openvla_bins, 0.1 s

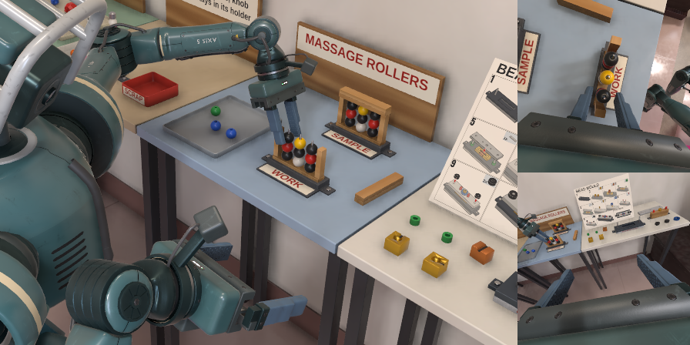R -2 118 817, 63 3 77, 69 42 -59, 110. L 58 -77 1469, 23 93 28, -69 36 -63, 38. Base. Camera 820, 4 -84 -55

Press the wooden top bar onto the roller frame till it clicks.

128 128 128 128 128 128 255 128 125 127 128 128 128 87 128 128 128
